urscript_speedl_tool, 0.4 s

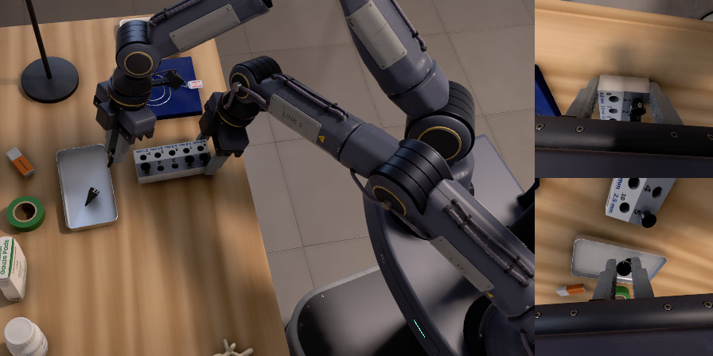R -156 1022 625, -20 94 -26, 65 -7 -76, 17. L 4 1080 668, -33 94 -9, 25 0 -97, 60. Camera 1941, 10 86 50, 99 -11 0

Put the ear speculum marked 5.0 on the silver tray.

speedl(in_tool([-0.042, -0.054, 0.058, -0.09, -0.59, -0.37]), a=5) # right
rq_move(226) # right
speedl(in_tool([0.000, 0.000, 0.000, 0.00, 0.00, 0.00]), a=5) # left
rq_move(131) # left
